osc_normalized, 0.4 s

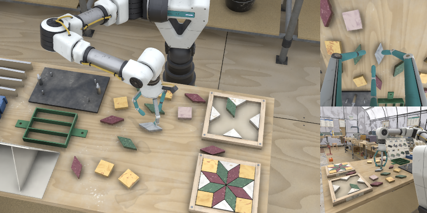R 468 -66 60, 0 0 -100, 82 -57 0, 58, tips 0 -35 200, 30 18 199, -31 18 199. Base. Camera 1487 98 1446, -61 -8 -79, -12 99 -1

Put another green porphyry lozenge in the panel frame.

[0.000, -0.005, -0.008, 0.008, 0.002, 0.015, 0.34, 0.000, 0.000, 0.000, 0.000, 0.000, 0.000, 0.000, 0.000, 0.000, 0.000, 0.000, 0.000]
